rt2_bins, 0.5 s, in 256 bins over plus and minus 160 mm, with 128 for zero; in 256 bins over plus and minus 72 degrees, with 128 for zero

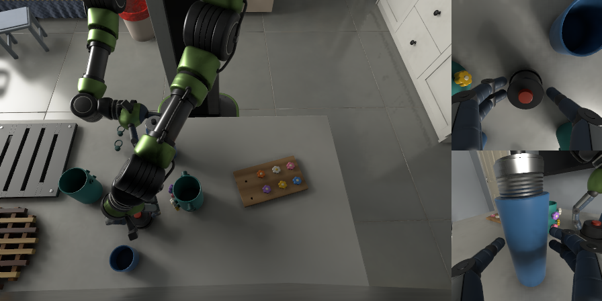R 420 -47 841, 63 75 -17, 76 -64 0, 72, tips 0 -45 146, 12 44 147, -12 44 147. L 630 -99 799, 0 0 -100, 34 -94 0, 64, tips 0 41 145, 12 -40 147, -12 -40 146. Base. Camera 789 123 1501, -45 2 -89, 2 100 2

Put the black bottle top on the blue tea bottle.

0 128 129 128 128 128 128 155 128 137 128 128 118 128 128 118 128 128 128 128 128 128 128 173 128 118 128 128 138 128 128 138 128 128 128 128
